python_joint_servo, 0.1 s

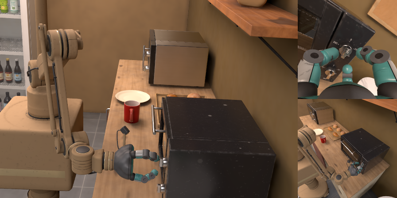R joints 65 57 157 90 65 0, 476 -487 1092, 100 0 0, 0 -100 0, 39, tips 0 -30 119, 26 15 120, -26 15 120. Torso joints 208. Camera 410 -1513 1723, 4 93 -37, 100 -2 6
arm.servo_j([1.131, 0.998, 2.737, 1.569, 1.131, -0.002])
arm.gripper.move(0.039)
arm.move_thumb(0.000, -0.030, 0.119)
arm.move_index(0.026, 0.015, 0.120)
arm.move_middle(-0.026, 0.015, 0.120)
torso.move(0.208)

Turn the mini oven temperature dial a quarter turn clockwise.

arm.servo_j([1.114, 1.004, 2.724, 1.570, 1.112, -0.003])
arm.gripper.move(0.032)
arm.move_thumb(0.000, -0.029, 0.119)
arm.move_index(0.023, 0.013, 0.119)
arm.move_middle(-0.023, 0.013, 0.119)
